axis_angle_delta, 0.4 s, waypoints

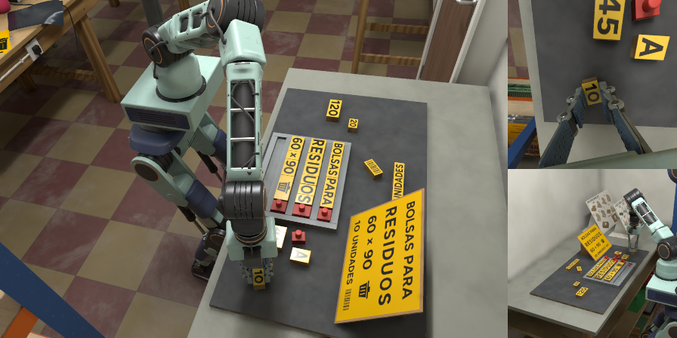R 389 -463 47, 1 0 -100, 95 32 1, 25. Base. Camera 558 -835 869, -24 61 -75, 96 28 -8

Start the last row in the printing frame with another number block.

position: -1.4 10.6 5.4; rotation: 0.03 -0.04 -1.00 4.6; gripper: 1.6
base: 0.0 0.0 0.0
